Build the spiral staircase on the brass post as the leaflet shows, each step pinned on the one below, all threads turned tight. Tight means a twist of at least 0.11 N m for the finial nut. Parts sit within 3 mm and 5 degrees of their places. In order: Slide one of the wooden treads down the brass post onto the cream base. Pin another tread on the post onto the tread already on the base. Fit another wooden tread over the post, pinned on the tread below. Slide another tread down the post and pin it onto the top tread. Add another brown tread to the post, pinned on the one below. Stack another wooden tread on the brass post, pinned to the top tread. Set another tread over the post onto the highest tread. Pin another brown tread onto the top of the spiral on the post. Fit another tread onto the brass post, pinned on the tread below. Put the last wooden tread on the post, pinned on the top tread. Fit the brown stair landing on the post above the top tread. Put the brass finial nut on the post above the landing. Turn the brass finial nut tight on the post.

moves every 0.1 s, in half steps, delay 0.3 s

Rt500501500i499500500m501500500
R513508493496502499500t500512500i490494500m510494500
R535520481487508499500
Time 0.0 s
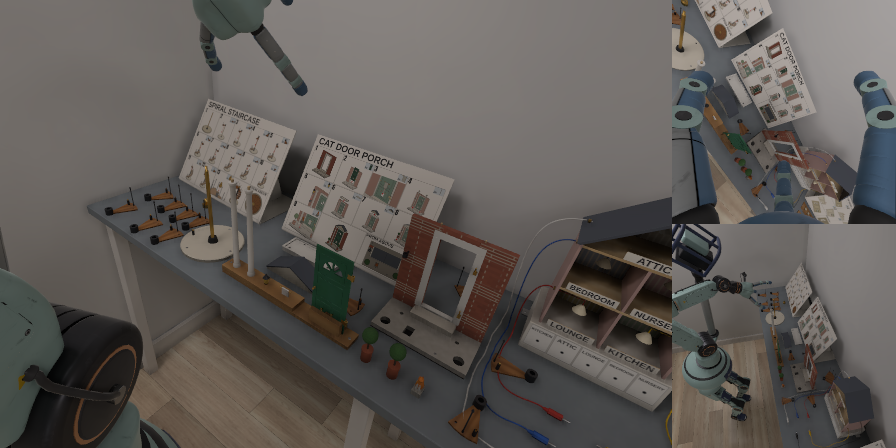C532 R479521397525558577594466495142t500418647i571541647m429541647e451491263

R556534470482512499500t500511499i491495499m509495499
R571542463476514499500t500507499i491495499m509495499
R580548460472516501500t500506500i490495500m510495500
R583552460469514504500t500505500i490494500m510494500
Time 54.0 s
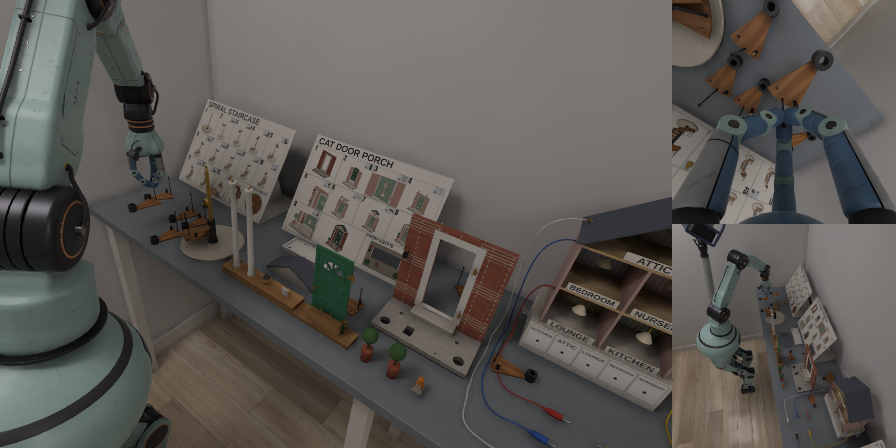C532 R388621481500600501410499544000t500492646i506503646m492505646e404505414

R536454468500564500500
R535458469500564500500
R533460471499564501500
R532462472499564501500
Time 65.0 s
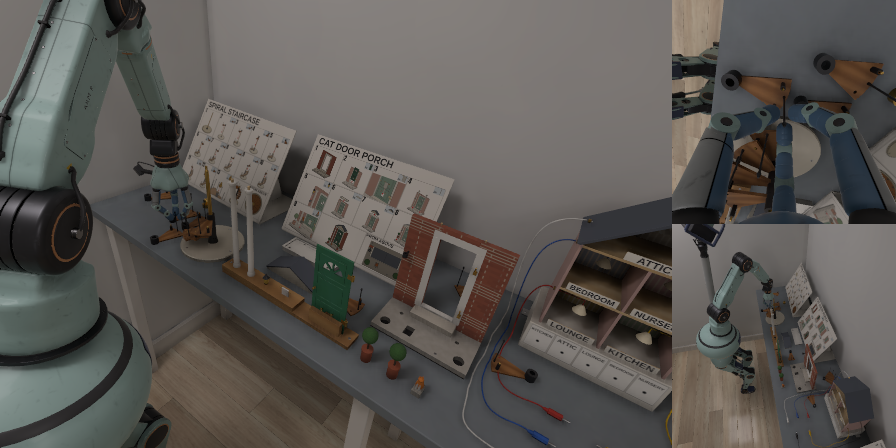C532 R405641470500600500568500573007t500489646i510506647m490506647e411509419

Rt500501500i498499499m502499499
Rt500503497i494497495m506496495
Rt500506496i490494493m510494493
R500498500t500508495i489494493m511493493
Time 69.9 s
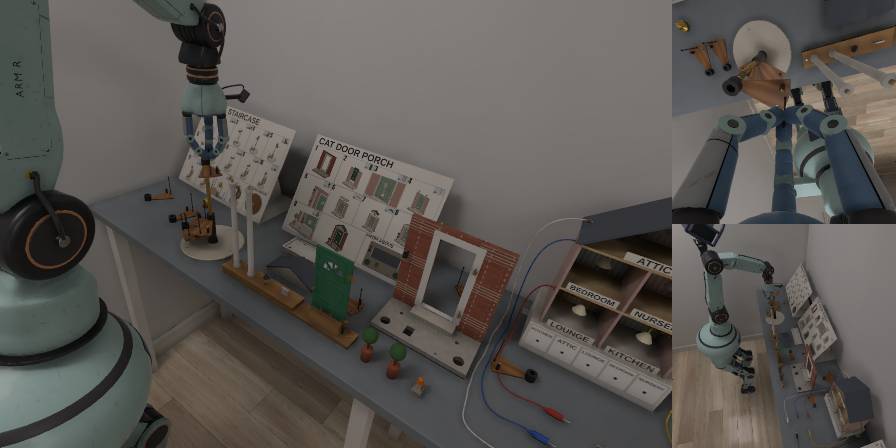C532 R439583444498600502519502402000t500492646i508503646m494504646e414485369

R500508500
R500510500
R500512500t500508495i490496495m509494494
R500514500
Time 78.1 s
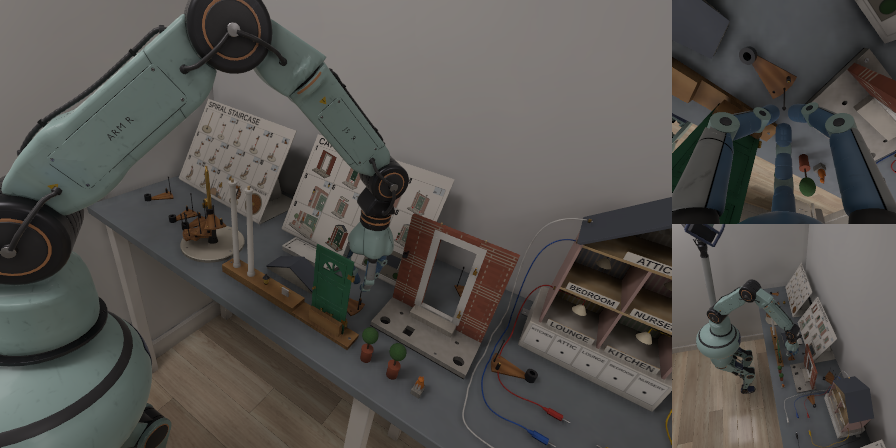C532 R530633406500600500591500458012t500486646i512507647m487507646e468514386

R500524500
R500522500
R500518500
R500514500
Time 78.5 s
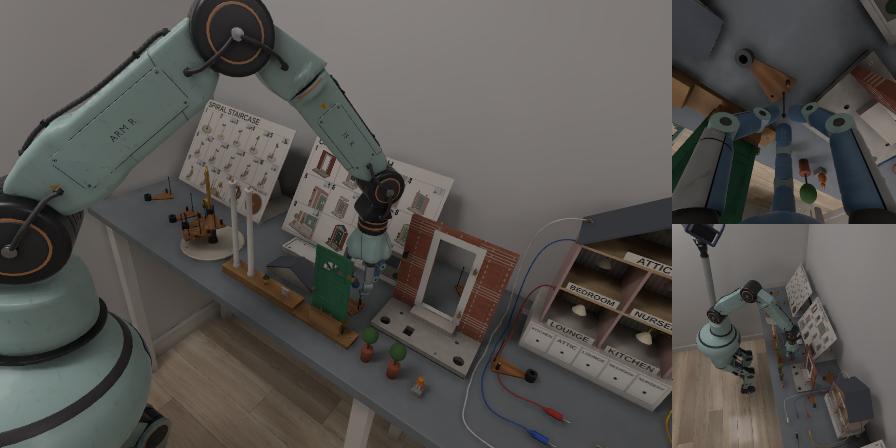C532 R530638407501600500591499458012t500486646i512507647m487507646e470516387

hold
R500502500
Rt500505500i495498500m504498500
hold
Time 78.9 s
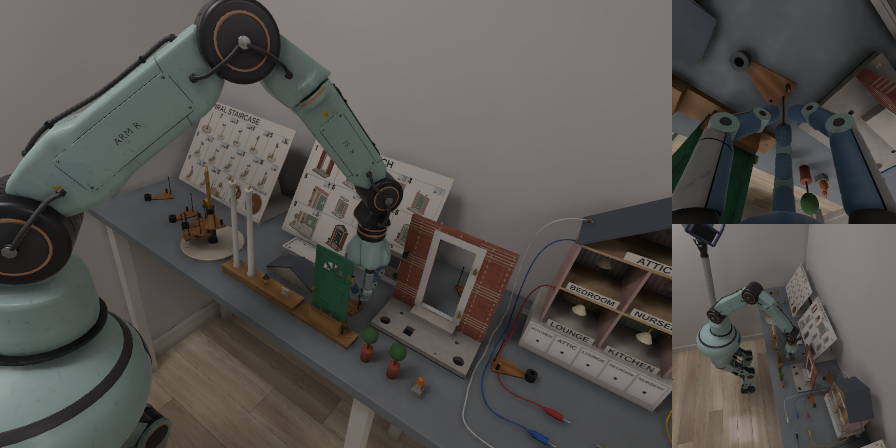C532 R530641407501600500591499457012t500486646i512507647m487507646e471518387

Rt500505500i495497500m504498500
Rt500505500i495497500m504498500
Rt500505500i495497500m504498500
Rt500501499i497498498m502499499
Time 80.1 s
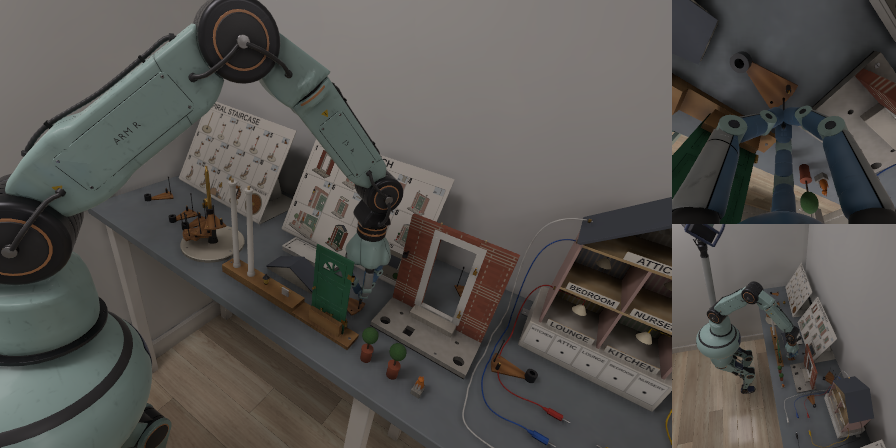C532 R530639407501600500591499458000t500492646i506504646m492504646e470517387

R500450500
R500458500
R500468500
R500484500
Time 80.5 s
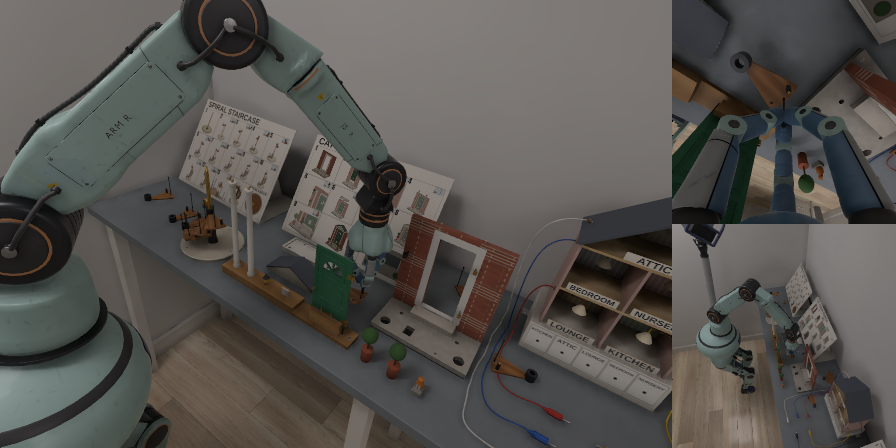C532 R530629407501600500591499458000t500492646i506504646m492504646e466512385

hold
R500500500
hold
R499496501
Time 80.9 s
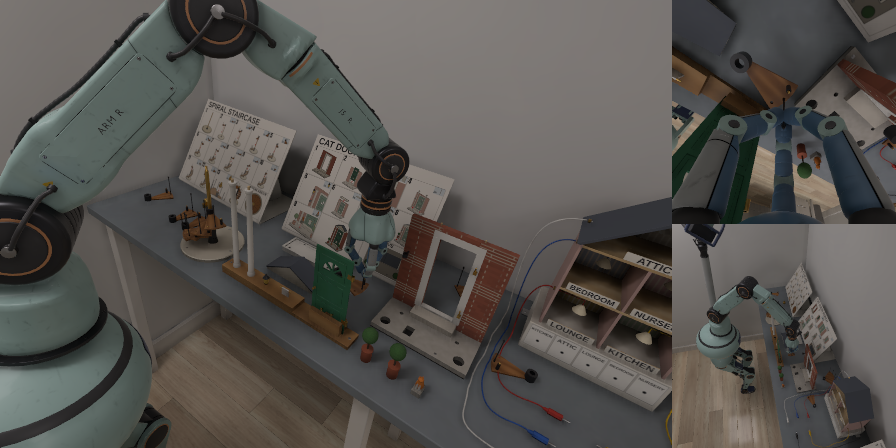C532 R530625407501600500591499458000t500492646i506504646m492504646e464510385

R494476506
R489454514500498500500
R472440532
R456438549499498501500
R445442564499498501500
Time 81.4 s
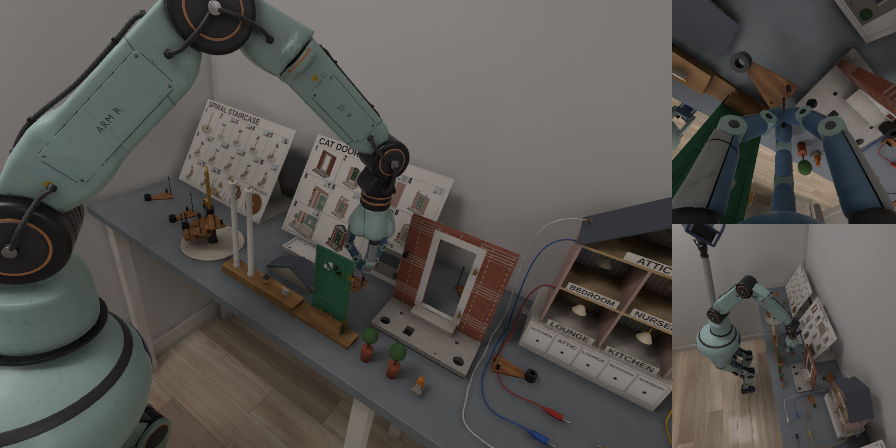C532 R529620408501600500591499458000t500492646i506504646m492504646e462508384

R441452568500496500500
R438458571
R437460569501498501500
R429462565500496503500
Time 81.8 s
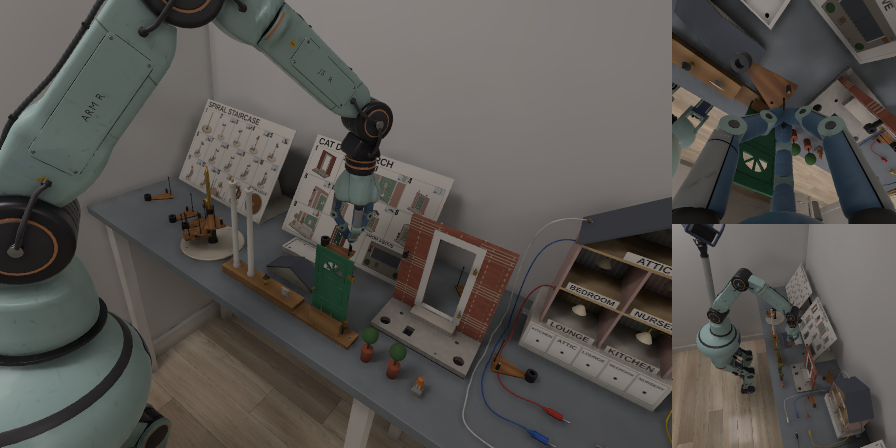C532 R518608420501600499592498460000t500492646i506504646m492504646e451501386

R424464560
R419464553501496501500
R418462549
R412462543501496501500
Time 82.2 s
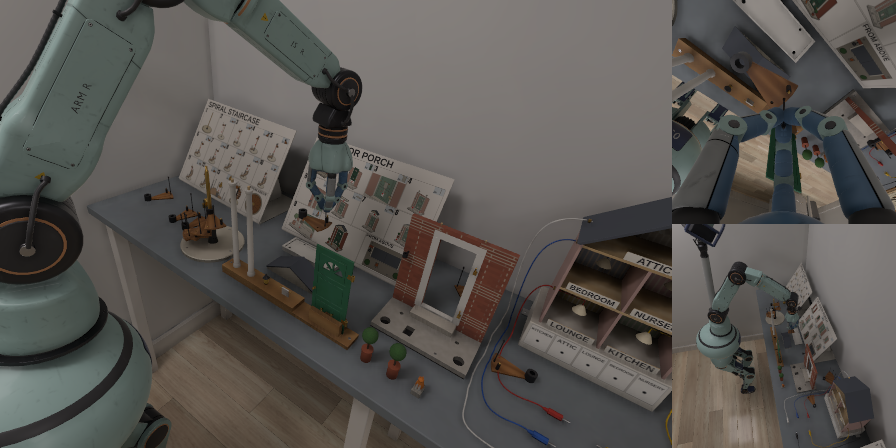C532 R502600434501600499592499462000t500492646i506504646m492504646e441497388

R410464536
R410464530500498503500
R407462528500496503500
R407464522
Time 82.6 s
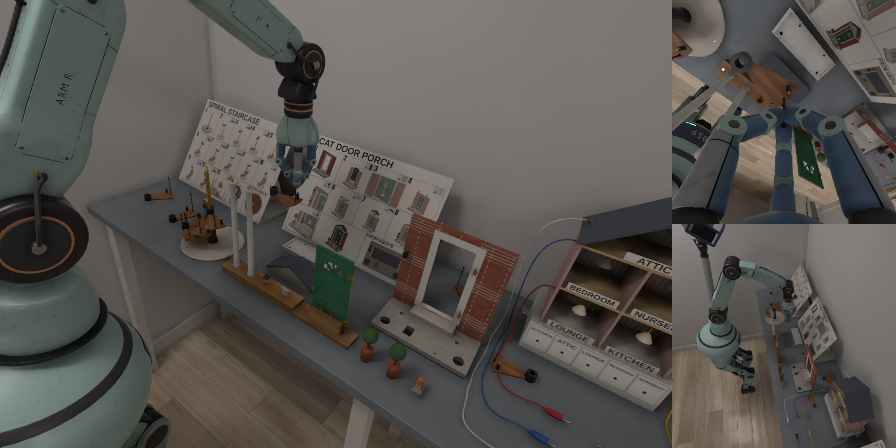C532 R483592443501600500593499464000t500492646i506504646m492504646e431492385

R407464519
R407466516500498503500
R411466515
R430474510500498503500
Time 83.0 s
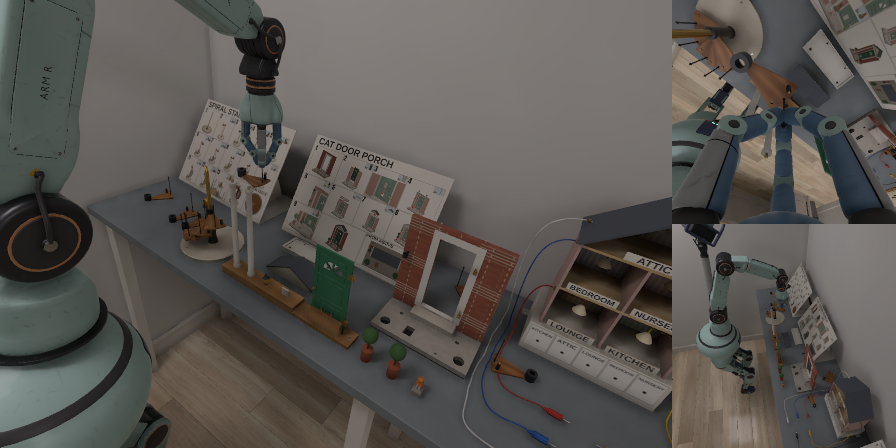C532 R463584448501600500594499466000t500492646i506504646m492504646e422488380

R448482508
R472490504
hold
hold
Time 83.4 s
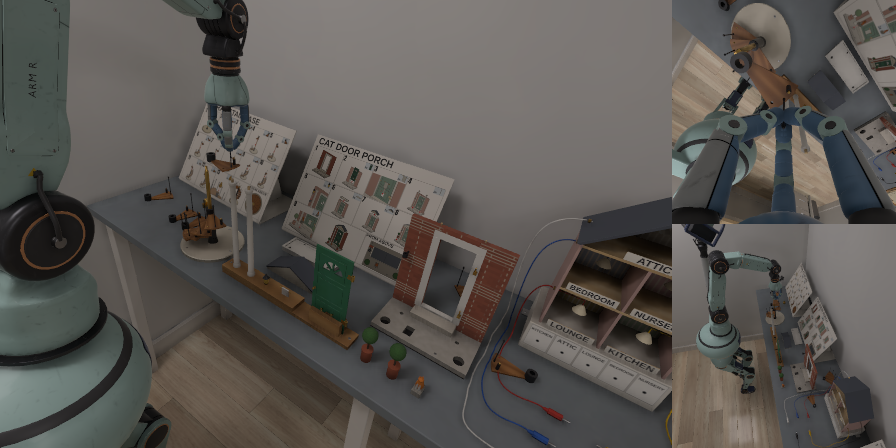C532 R447578450500600500595500468000t500492646i506504646m492504646e417486375

hold
R503510500
R504520501
R503522500501500499500i490495494m510493493
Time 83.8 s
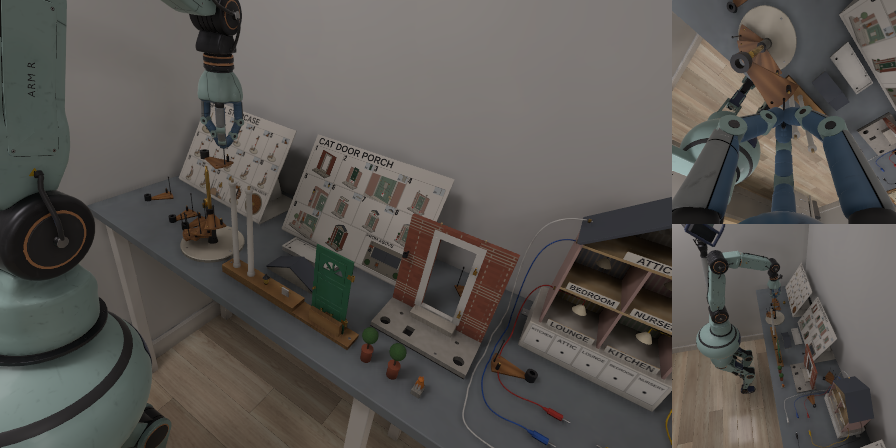C532 R446577450500600500595500468000t500492646i506504646m492504646e417486375

R500518500
R500516500
R500516500t500505497i493496496m507496496
R500516500
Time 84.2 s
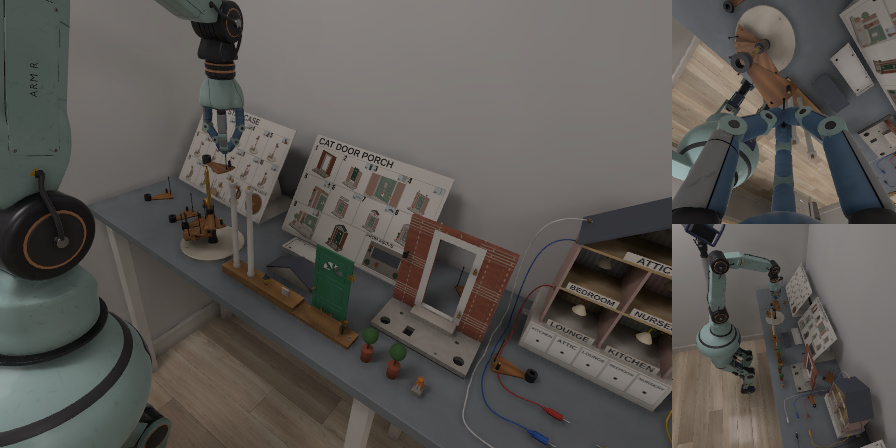C532 R447582450500600500595500468000t500492646i506504646m492504646e417487376

R500512500
R500510500
R500510500
R500510500
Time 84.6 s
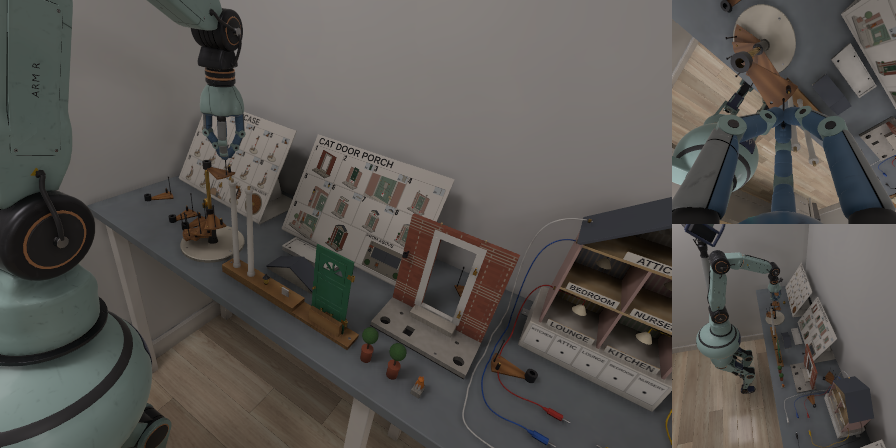C532 R447585450500600500595500468000t500492646i506504647m492504646e418487377

R500512500
R500514500
R499518501
R499522501
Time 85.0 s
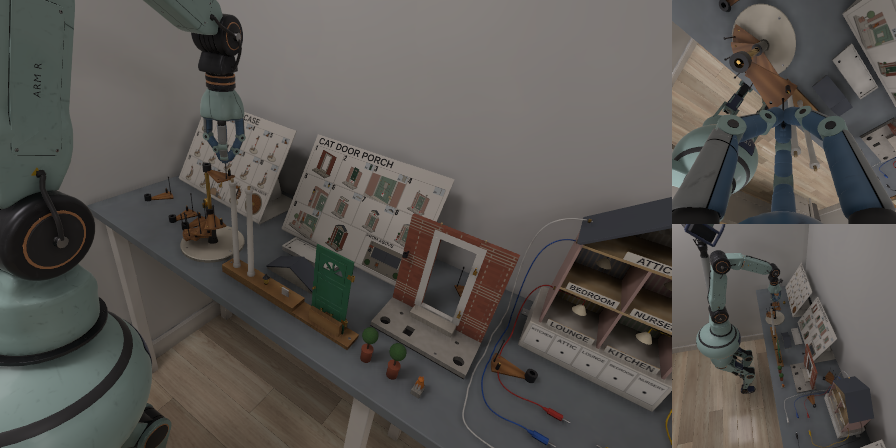C532 R447587450500600500595500468000t500492646i506504647m492504646e418487377

R499530501
R499540501
R500548500
R500556500
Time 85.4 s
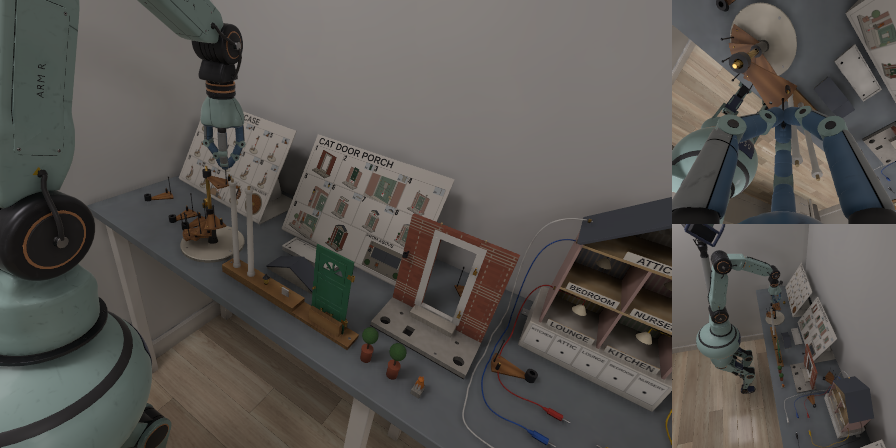C532 R447592451500600500595500468000t500492646i506503647m492504646e419488380

R500556500
R500548500
R500534500
R500522500
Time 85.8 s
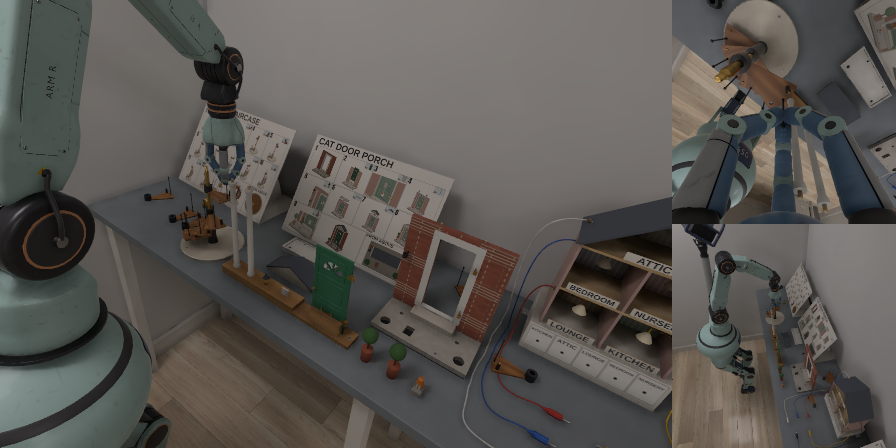C532 R446604451500600500595500468000t500492646i506503647m492504646e421490386

R500514500
R500508500
hold
hold
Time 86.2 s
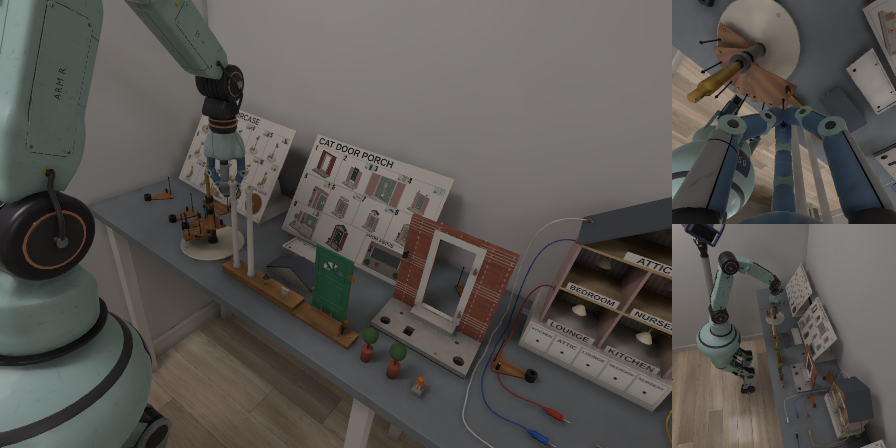C532 R447609451500600500595500468000t500492646i506503647m492504646e422491388

hold
R500502497503500500500
R498506496506502500500
R499508499504502498500
R500508500
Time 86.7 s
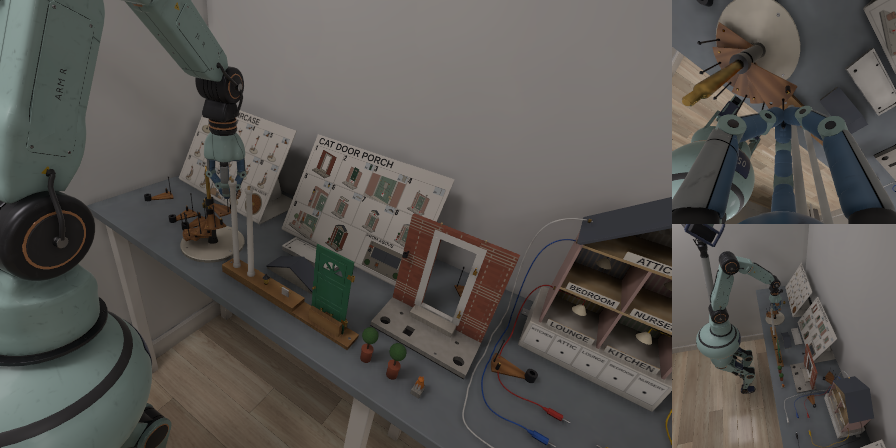C532 R447609451500600501595500468000t500492646i506503647m492504646e423491388

R500508500
R500508500
R500508500
R500506500
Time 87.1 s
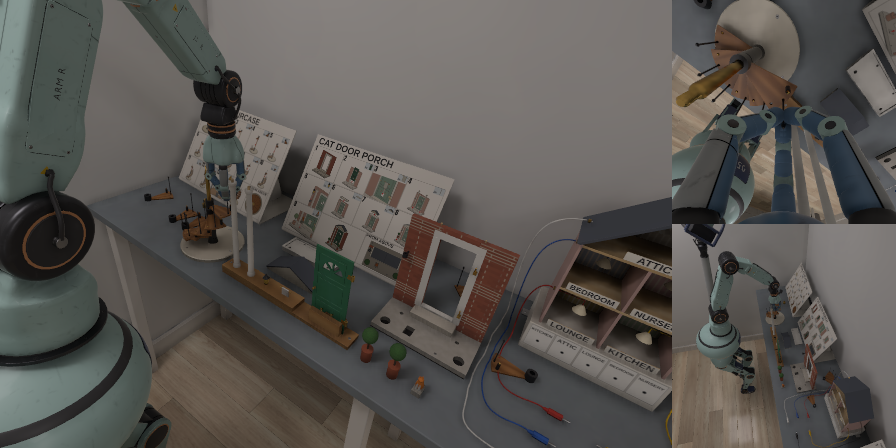C532 R446611450501600503594500467000t500492646i506503647m492504646e423491388

R501504499503500503500
R504504498506500506500
hold
hold
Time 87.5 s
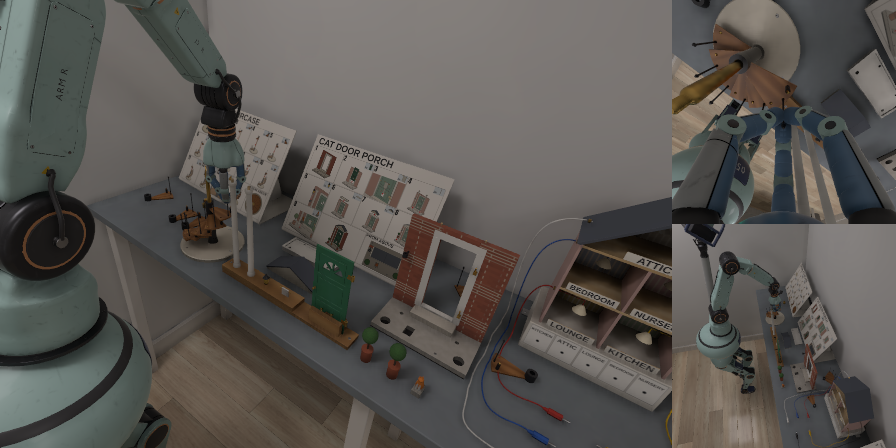C532 R446613450501600503594500467000t500492646i506504647m492504646e423492389

hold
Rt500503499i497498498m504498498
Rt500499500i499500500m501500500
Rt500498500i502501500m498501500
Rt500496500i503502500m496502500
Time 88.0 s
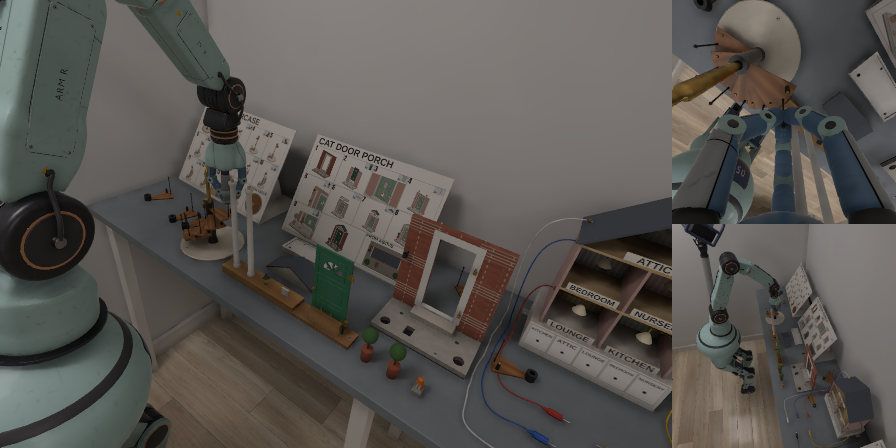C532 R447613450498600505594503467001t500492646i507504647m492504646e423492389

Rt500496500i503502500
hold
Ri503502500m499501500
Rt500499500
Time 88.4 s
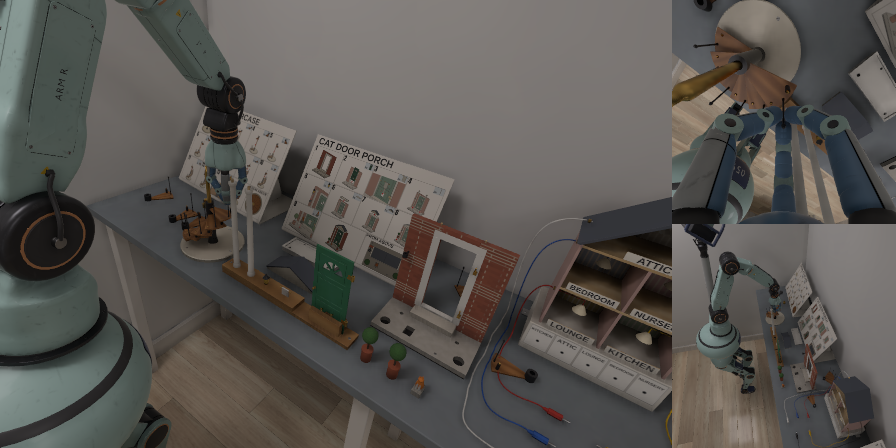C532 R447613450498600505594503467008t500488646i509505647m489506646e423492389

hold
hold
hold
R500472500
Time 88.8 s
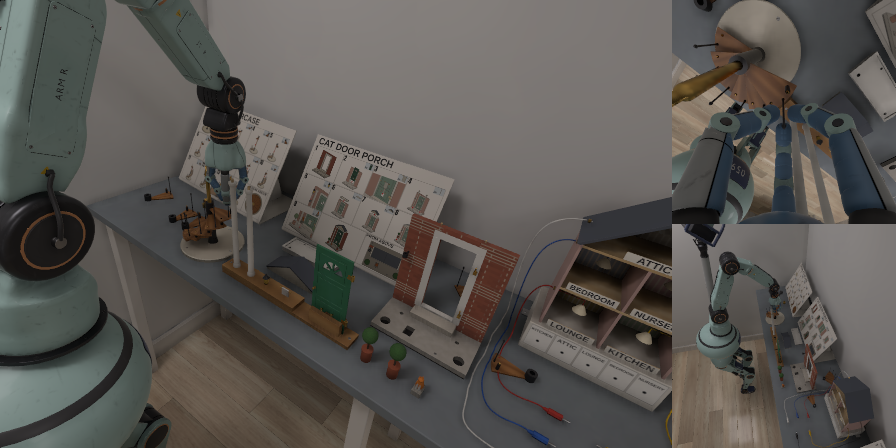C532 R447613450498600505594503467012t500486646i512507647m488507646e423492389

R499442501499498501500
R493416513500490500500
R488406527500480500500
R480422550499464499500
R472450570499446499500
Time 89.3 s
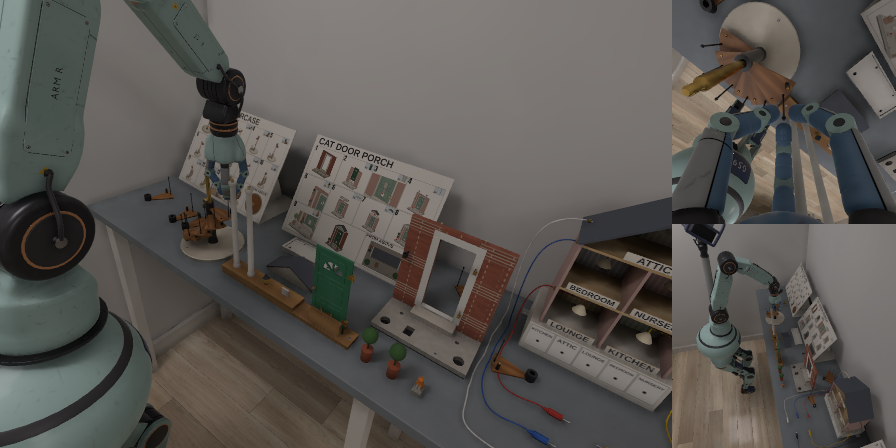C532 R447605451498600505595504468012t500486646i512507647m488507646e421489383

R469482579499436499500
R469504576500432497500
R472518567501430499500
R473524563501432499500
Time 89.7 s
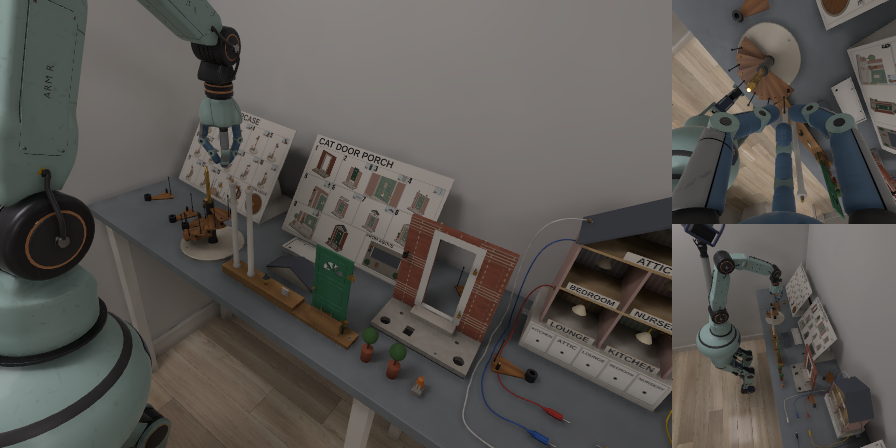C532 R442590462498600504600502499012t500486646i512507647m488507646e420491387

R473528560501434499500
R472530559501432499500
R469528556501430499500
R467526552501432499500
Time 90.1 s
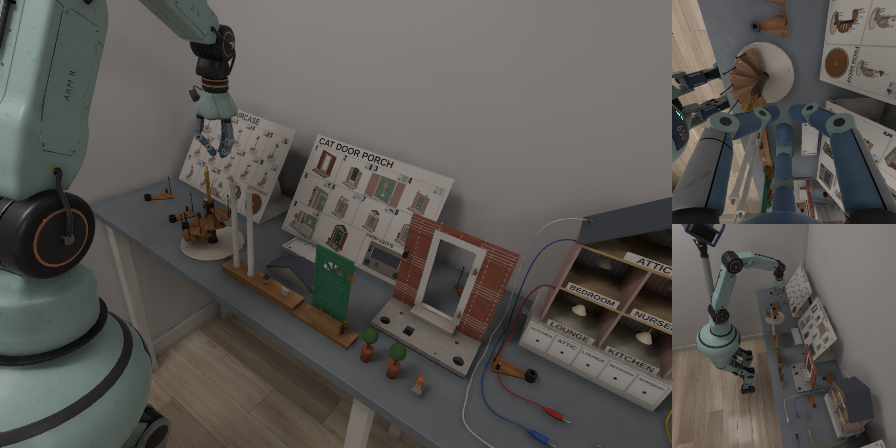C532 R436593475498600503590501543012t500486646i512507647m488507646e420495397

R466526550501432499500
R466526547501432499500
R463526545501432499500
R460526545501432499500
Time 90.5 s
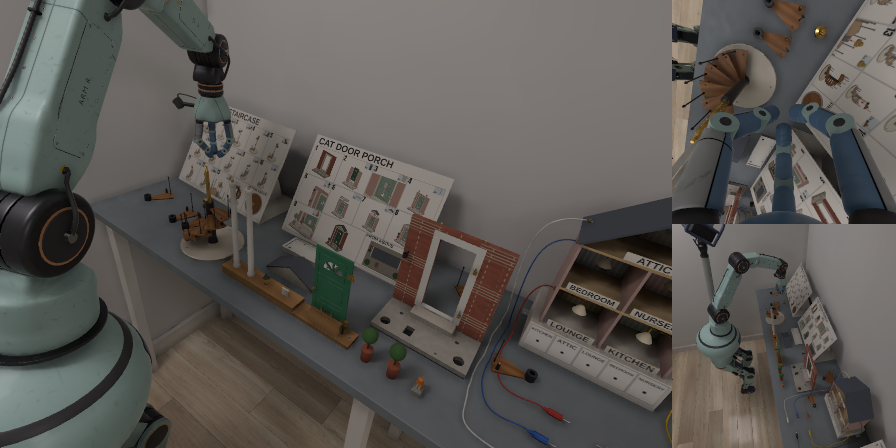C532 R428600489498600502552500586012t500486646i512507647m488507646e419503411

R457526542501432499500
R456526541501432499500
R454526539501432499500
R451528537500432500500
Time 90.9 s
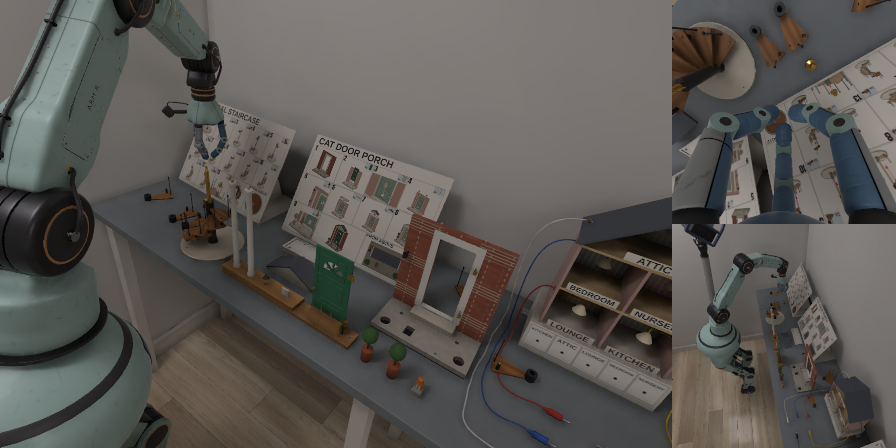C532 R420606498499600501503499600012t500486646i512507647m488507646e416510419

R447528535500430500500
R447528535501432499500
R444528532501434499500
R439530533500432500500
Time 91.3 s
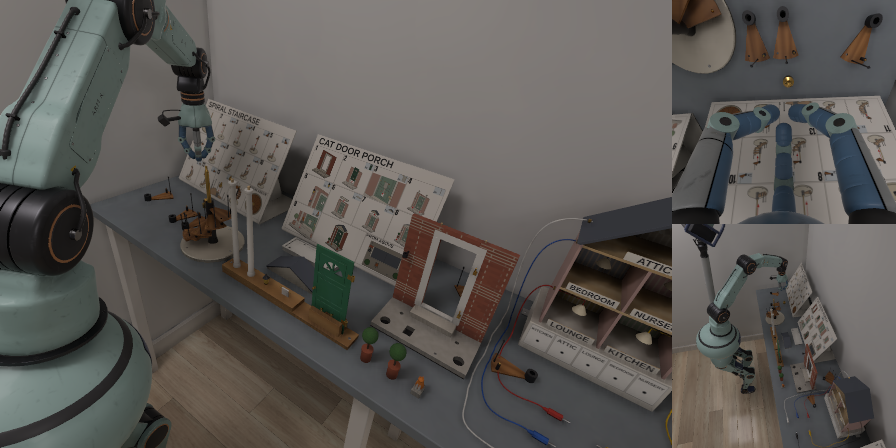C532 R410612507499600500453499588012t500486646i512507647m488507646e411518427

R434532534500432500500
R432536537500432500500
R427544539500434500500
R429552540501440501500
